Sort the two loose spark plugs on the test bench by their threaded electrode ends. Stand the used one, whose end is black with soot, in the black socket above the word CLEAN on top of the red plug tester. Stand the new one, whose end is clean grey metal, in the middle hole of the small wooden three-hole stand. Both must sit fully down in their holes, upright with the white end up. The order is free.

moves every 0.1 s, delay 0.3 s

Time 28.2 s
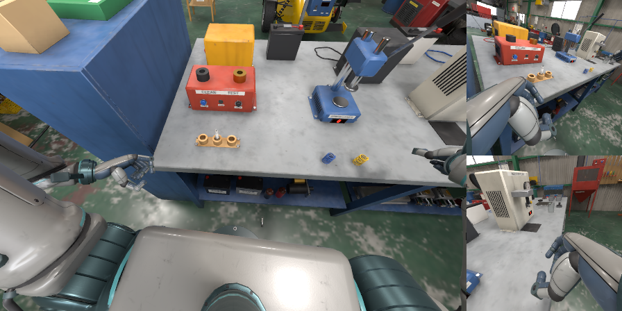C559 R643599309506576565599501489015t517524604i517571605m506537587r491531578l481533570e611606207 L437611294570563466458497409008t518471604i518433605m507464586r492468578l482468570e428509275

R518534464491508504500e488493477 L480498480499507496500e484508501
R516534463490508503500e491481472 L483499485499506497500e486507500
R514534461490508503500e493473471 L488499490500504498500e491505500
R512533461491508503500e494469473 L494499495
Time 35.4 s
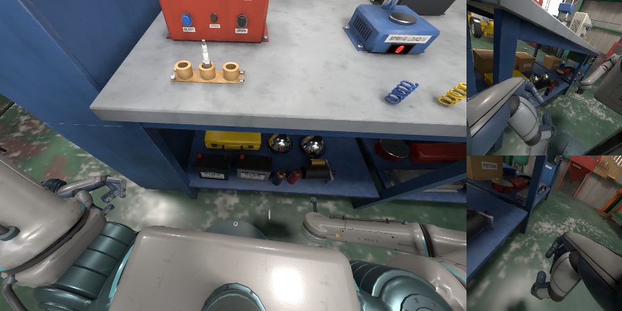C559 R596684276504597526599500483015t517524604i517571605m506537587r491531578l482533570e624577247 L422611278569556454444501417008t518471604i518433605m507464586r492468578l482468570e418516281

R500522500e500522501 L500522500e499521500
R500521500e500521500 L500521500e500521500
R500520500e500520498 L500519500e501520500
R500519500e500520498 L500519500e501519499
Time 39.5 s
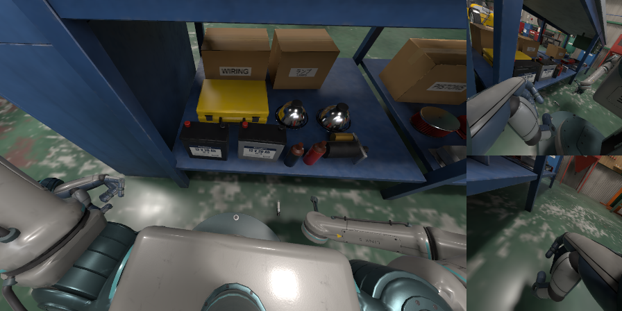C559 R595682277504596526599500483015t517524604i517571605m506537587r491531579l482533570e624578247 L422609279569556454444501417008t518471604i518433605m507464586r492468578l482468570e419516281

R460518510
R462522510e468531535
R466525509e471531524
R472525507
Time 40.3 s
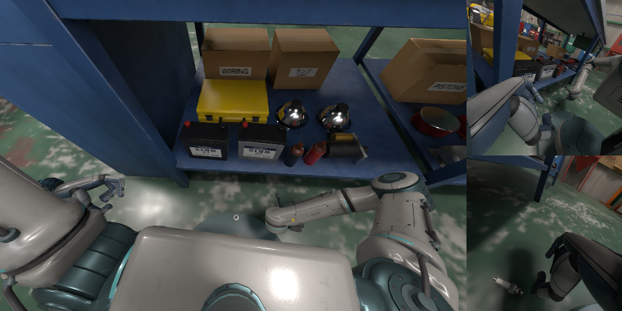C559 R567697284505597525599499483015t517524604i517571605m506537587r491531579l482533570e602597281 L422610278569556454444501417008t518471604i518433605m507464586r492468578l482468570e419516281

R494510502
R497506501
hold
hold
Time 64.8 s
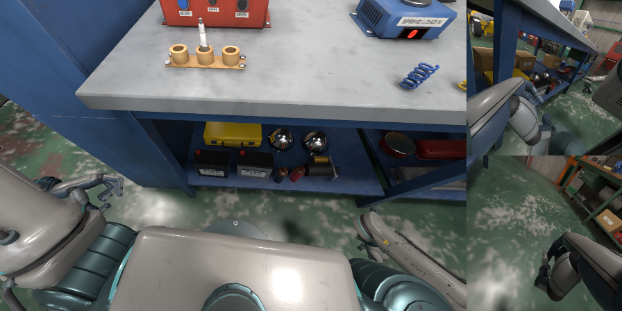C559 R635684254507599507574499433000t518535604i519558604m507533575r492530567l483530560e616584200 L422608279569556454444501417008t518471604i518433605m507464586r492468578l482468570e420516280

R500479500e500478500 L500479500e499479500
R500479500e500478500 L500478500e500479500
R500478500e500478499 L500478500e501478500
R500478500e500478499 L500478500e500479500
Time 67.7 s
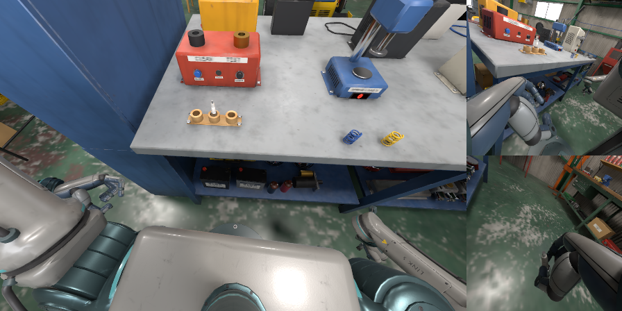C559 R635685254507599507574499433000t518535604i519558604m507533575r492530567l483530560e616583201 L422609279569556454444501417008t518471604i518433605m507464586r492468578l482468570e419516281

R500478500e500478499 L500478500e500479499
R500479500e500479499 L500479501e500479499
R500480500e500479500 L500479500e500480500
R500480500e500479500 L500480500e499480500
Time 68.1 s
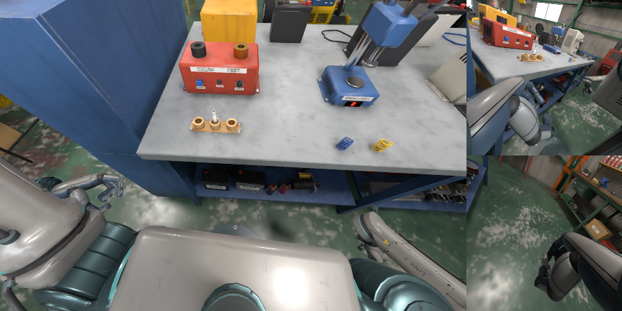C559 R635684254507599507574499433000t518535604i519558604m507533575r492530567l483530560e616583200 L422608278569556454444501417008t518471604i518433605m507464586r492468578l482468570e420515280

R500480500e500479500 L500480500e499480501
R500480500e500479500 L499480500e499480501
R500479500e500479500 L499480500e500480500
R500480500e500479500 L500480500e500480500
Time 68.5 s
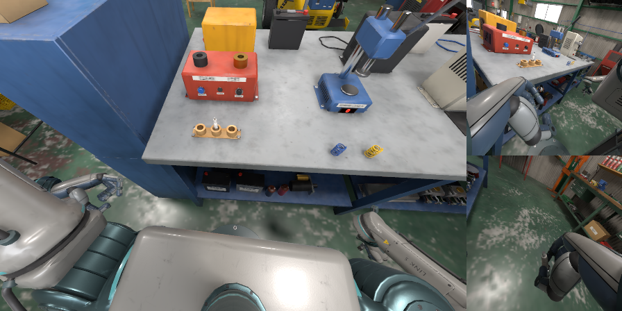C559 R635684254507599507574499433000t518535604i519558604m507533575r492530567l483530560e616583200 L422608278569556454444501417008t518471604i518433605m507464586r492468578l482468570e420515280

R500482500e500480501 L500481500e499481501
R500485500e501481503 L500486500e496483503
R500491500e501487502 L500492500e497490503
Re501495502
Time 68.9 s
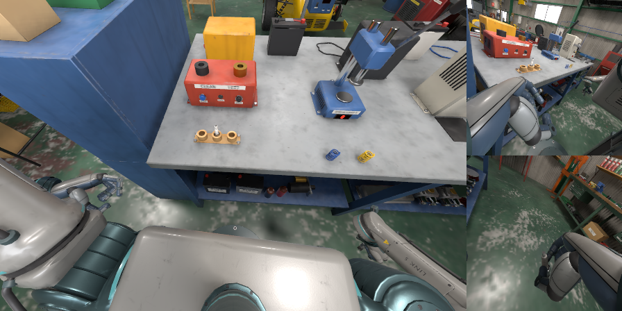C559 R635684253507599507574499433000t518535604i519558604m507533575r492530567l483530560e616583200 L422608278569556454444501417008t518471604i518433605m507464586r492468578l482468570e420515280

hold
hold
R504491501500498500500t501502498i500498499l501501502
R510483502500497501500
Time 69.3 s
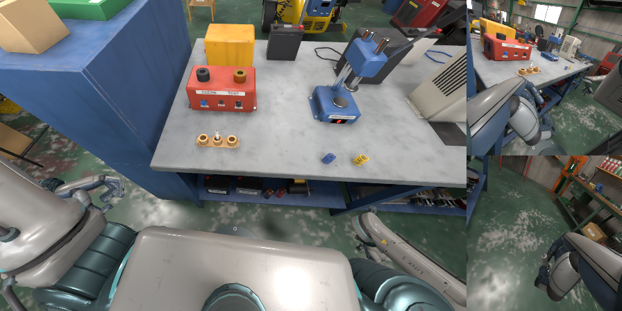C559 R635686254508599507574499433000t518535604i519558604m507533575r492530567l483530560e616583201 L422610278569556454444501417008t518471604i518433605m507464586r492468578l482468570e419517281

R515475502500496501500
R518468503500494500500
R520461506500493500500
R521455510500493500500i501496498l501500501
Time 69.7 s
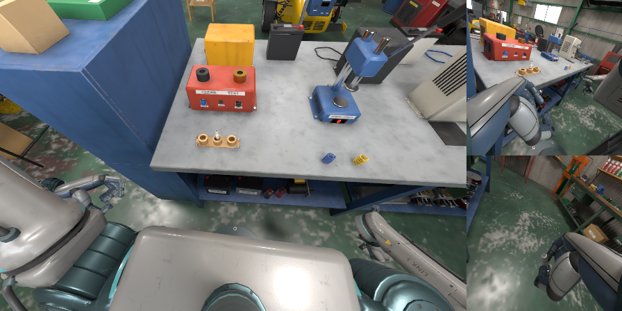C559 R637682254507599507576500435000t518535604i519559604m507533575r492530568l483531560e615582199 L422610278569556454444501417008t518471604i518433605m507464586r492468578l482468570e419516281

R517452515499492500500i501497499m500500499r500500498l501500500
R513452519500491500500i501496498
R508453522502490500500t500503498m500500498r500500497l500500499
R503455523505489500500i501495497m500500498r499500496
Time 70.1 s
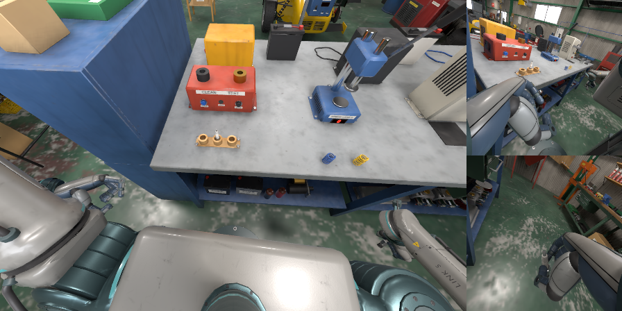C559 R646666257505600508582500443000t519535604i519559604m507533575r492530568l483531560e611578191 L422610278569556454444501417008t518471604i518433605m507464586r492468578l482468570e419516281

R499457526507487500500t500504497i501494497m500500497l500500498e493503491
R496459528509486499500t500503497i501495497r500499497l501500499e493509493
R492462529510486499500t500500499i500497499e495507496
R489464530510486499500t500501498m500500501r500500499l501500502e497506497
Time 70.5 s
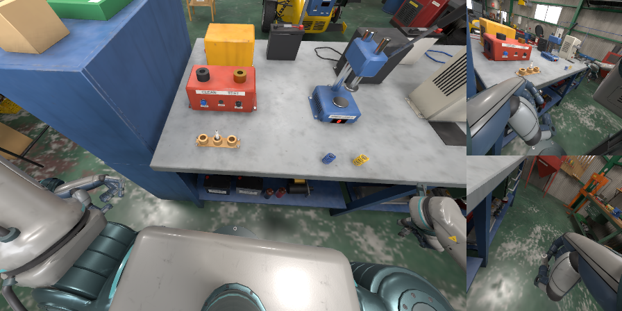C559 R650645266504599512590502456000t519536604i519558604m507533573r492530566l483531559e609574188 L422610278569556454444501417008t518471604i518433605m507464586r492468578l482468570e419516281

R487465532509486499500m500500503r499500501l501500503e501507501
R486466533509485499500t499501498
R484467533510485500500r500500501l501500503
R483468533510486500500m500500501
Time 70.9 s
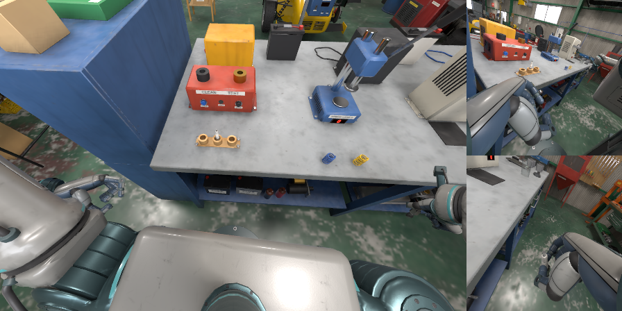C559 R646628279501597526597505476000t519535604i519559604m507533571r492529564l483531557e607577186 L422610278569556454444501417008t518471604i518433605m507464586r492468578l482468570e419516281

R482469532510486499500t500501499m500500501
R480470532510486499500
R478472532509486500500t500502499i500496498
R475473532509486500500t500501499i500497498r499500498l501500500
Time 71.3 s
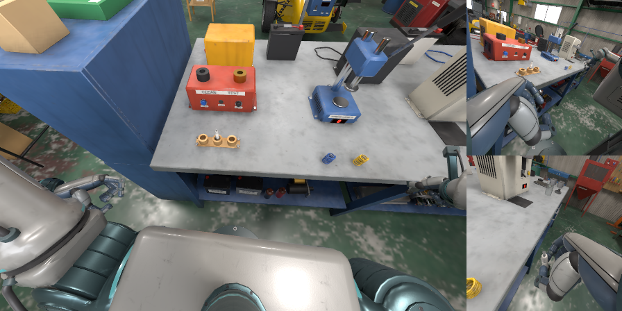C559 R639614294495592538600506498000t518535603i519558604m507533574r492529567l483531560e609580189 L422610278569556454444501417008t518471604i518433605m507464586r492468578l482468570e419516281

R473474532510485499500t500502498m500500499
R470477531510486499500t500503498i501496498m500500498r499500497
R467479530507490500500i501495497m500500497r500500497l501501499
R463480530504493500500t500502498i501496498r500500497
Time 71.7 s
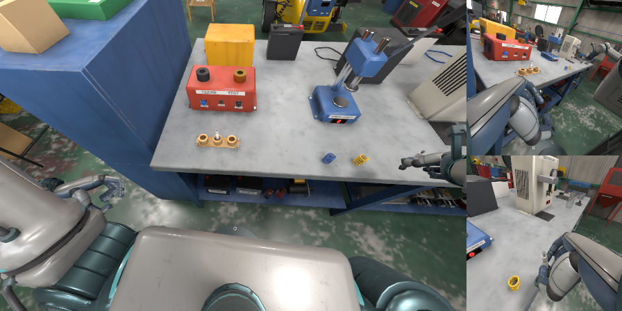C559 R629601309486586549598504520000t518535604i519558604m507533574r492529567l483530560e613582195 L422610278569556454444501417008t518471604i518433605m507464586r492468578l482468570e419516281

R460482530503495500500t500501498
R457485529502497501500t500502498
R456487527501497501500t500503498i501495497
R454489526i501494497m500500499l501500500
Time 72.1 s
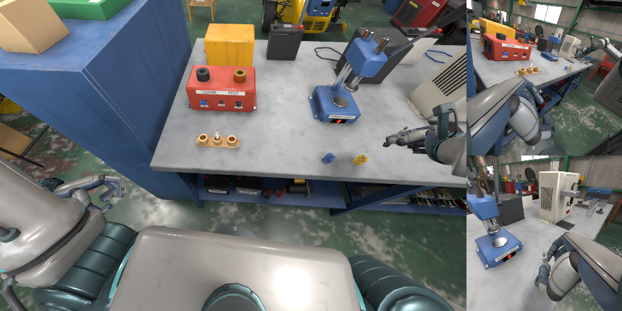C559 R615591322479581554593500536000t518536604i519558604m507533572r492529565l483531558e619581206 L422610279569556454444501417008t518471604i518433605m507464586r492468578l482468570e419516281

R453491525501497500500t500504497i501493496r500500498
R452493524501497500500
R452493524501497501500m500500499
R452493524501497501500
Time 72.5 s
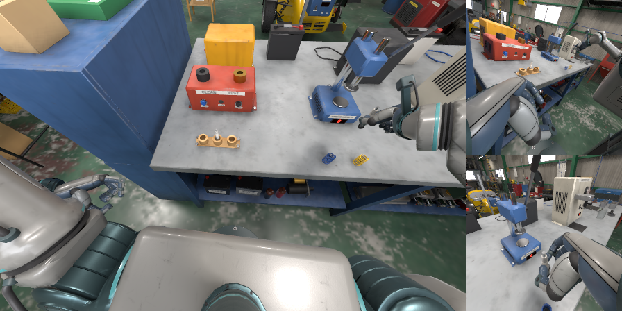C559 R596585335476580555592500540000t518536604i519558604m507533571r492529565l483531558e624573225 L422610278569556454444501417008t518471604i518433605m507464586r492468578l482468570e419516281

R451493523
R452493523501498500500e483481550
R452493523501497500500e479485548
R452494523500497501500e476485545
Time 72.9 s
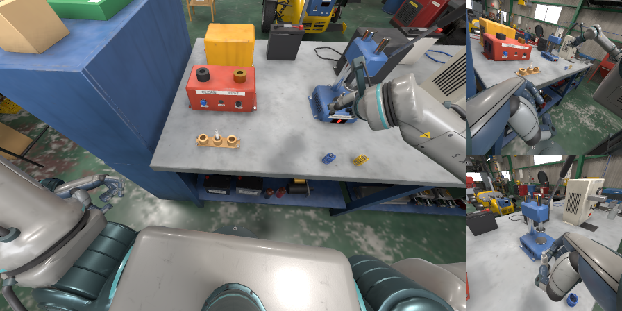C559 R574582345473579555590500544000t518536604i519558604m507533570r492529564l483531557e623564246 L422610278569556454444501417008t518471604i518433605m507464586r492468578l482468570e419516281

R452493524501497501500e471486544
R452493525501497500500
R452495525501497500500
R452496525501497501500
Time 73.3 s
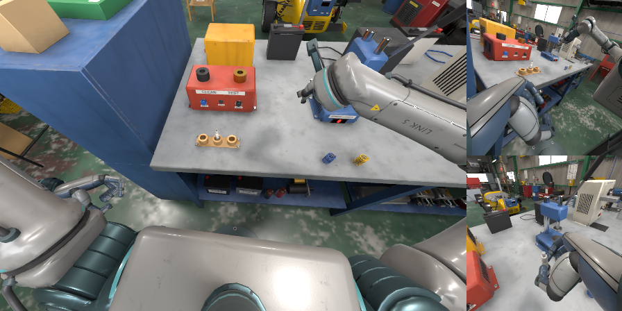C559 R554579356471579554588501547000t518536604i519558604m507533570r492529564l483531557e615556267 L422609278569556454444501417008t518471604i518433605m507464586r492468578l482468570e419516281

R453498526501497501500
R454499527501497501500e461499530
R454500528501495501500e461504527
R454501529501493501500e461506524
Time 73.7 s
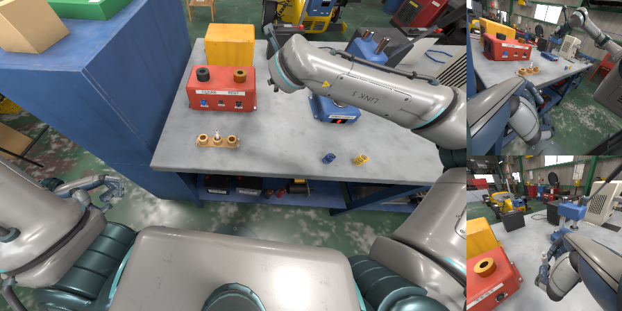C559 R533577367468578554586500550000t518536604i519558604m507533570r492529564l483531557e600551284 L422610278569556454444501417008t518471604i518433605m507464586r492468578l482468570e419516281

R456502530502491501500e465510520
R457503530502488502500e469514517
R459505530502487502500e469516515
R462505530502487502500e469516513
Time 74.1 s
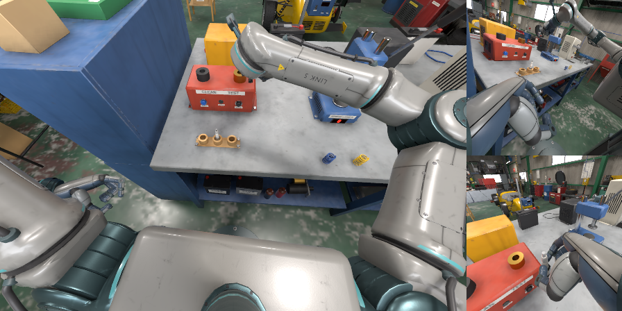C559 R512577379464578552583501556000t518536604i519558604m507533570r492529564l483531557e583551296 L422609278569556454444501417008t518471604i518433605m507464586r492468578l482468570e419516281

R466506528501488502500e471516510
R471506525501490502500
R477506521502492502500
R481505517502493501500
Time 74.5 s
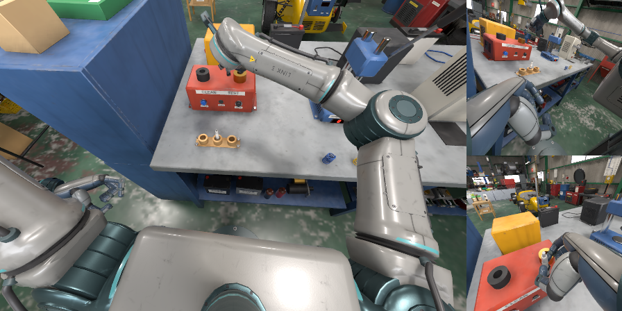C559 R493579392454576546572501570000t518536604i519558604m507533570r492529564l483531557e568557303 L422610278569556454444501417008t518471604i518433605m507464586r492468578l482468570e419516281

R487503513501495501500
R491502510501497501500
R496501506501498500500i501495497
Rt500501498i501497498
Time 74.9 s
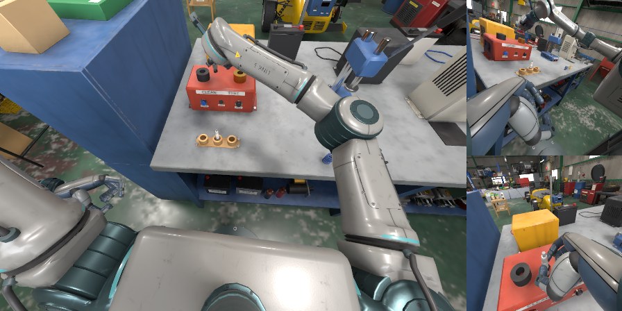C559 R482582400447575540562502578000t518536604i519558604m507533570r492529564l483531557e557562305 L422610278569556454444501417008t518471604i518433605m507464586r492468578l482468570e419516281

Rt500500498i501497499m500500502r499500499l500500502
R501499500m500500503r499500501
Rm500500504l501500503
Rr500501501l501500503
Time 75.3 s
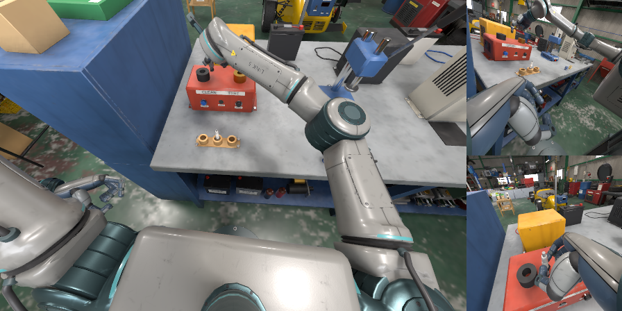C559 R479583403446575538559502581000t518536604i519559604m507533570r492529564l483531557e553563305 L422610278569556454444501417008t518471604i518433605m507464586r492468578l482468570e419516281

hold
hold
R494502505500497500500
R488504511501494500500
R484506515501491500500
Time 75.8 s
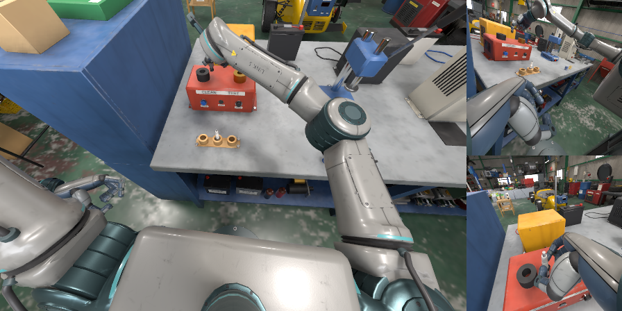C559 R479583403446574539559502580000t518535603i519558604m507533574r492530567l483531560e553563306 L422610278569556454444501417008t518471604i518433605m507464586r492468578l482468570e419516281

R484506516501490501500t500502499i500497498
R484506515501492501500t500503498i500496497m500500499r499500498l501500500
R485506514502495500500i500495497m500500498r499500497l501500499
R487507511501497500500t500504497i501494497m500500497l501500498
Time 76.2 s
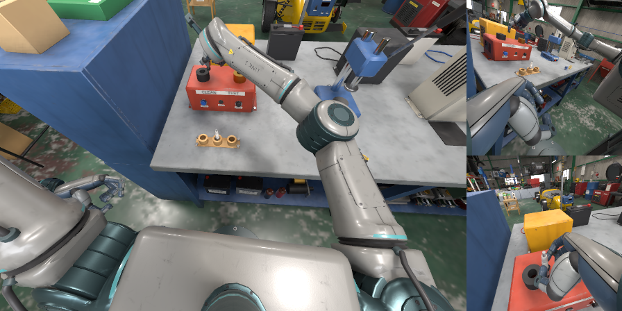C559 R475584407443574535552501585000t518535603i519558604m507533574r492530567l483531560e547565306 L422610278569556454444501417008t518471604i518433605m507464586r492468578l482468570e419516281

R492508507t500504497r500499497
R496509503i501493496m500500498l501500499
R500510501i501494497r500500498
R501510500t500501498i501496498
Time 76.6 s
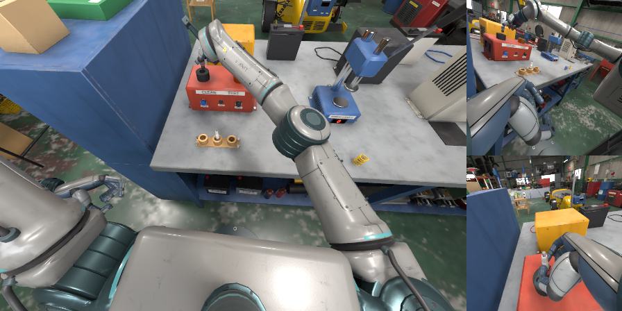C559 R468587413439574530544500590000t518536604i519558604m507533572r492530566l483531558e534566303 L422610278569556454444501417008t518471604i518433605m507464586r492468578l482468570e419516281

R501507500t500500499i501497499m500500501r500501499l501500502
R499504500m500500503r499500501l501500503
hold
Ri500497498m499500503r499500501l501501503
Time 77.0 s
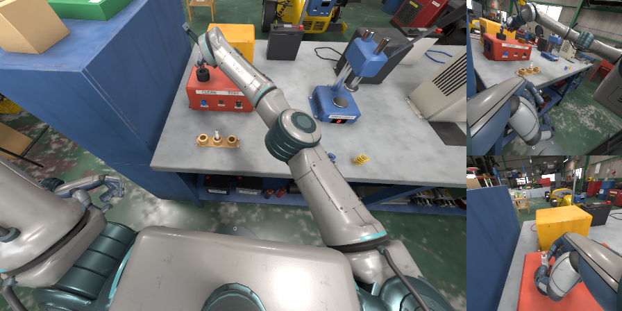C559 R468591414439574530545500589000t518536604i519558604m507533571r492529564l483531557e532568303 L422610278569556454444501417008t518471604i518433605m507464586r492468578l482468570e419516281

hold
hold
R500502500
R500505500
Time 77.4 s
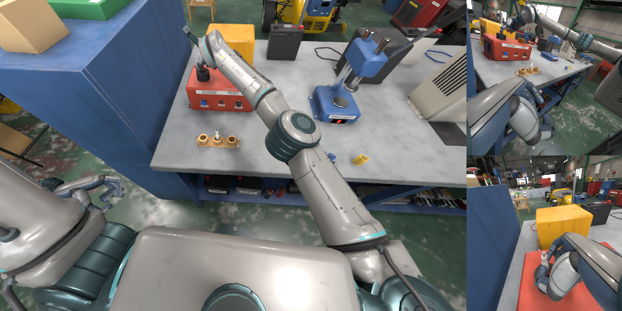C559 R468592414439574530545500590000t518535604i519558604m507533573r492529566l483530559e532568303 L422610278569556454444501417008t518471604i518433605m507464586r492468578l482468570e419516281

R500506500
R500506500
R500505500
R500505500
